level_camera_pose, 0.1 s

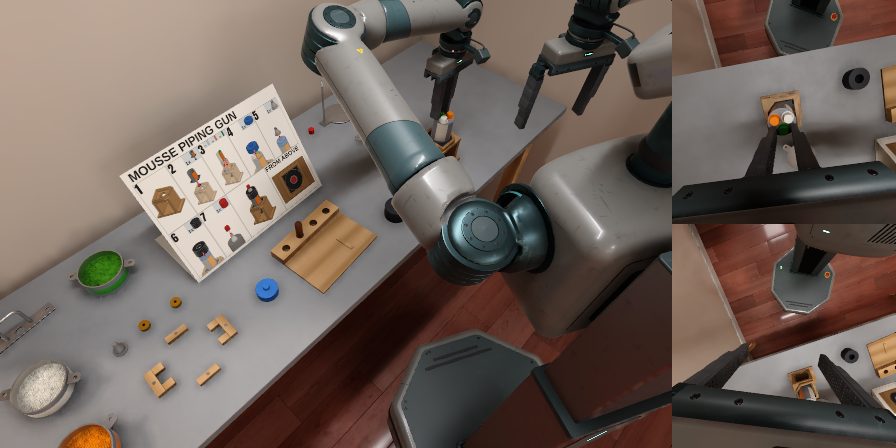R 434 591 737, 0 100 0, -96 0 -29, 128. L 249 715 918, -2 100 -1, -74 -2 -68, 27. Base. Camera 888, -2 79 61, 100 3 0
R609648434500600500404500471128 L562679479498600499426498432027 B500500500

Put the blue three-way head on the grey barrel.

L562677479498600499426498432027
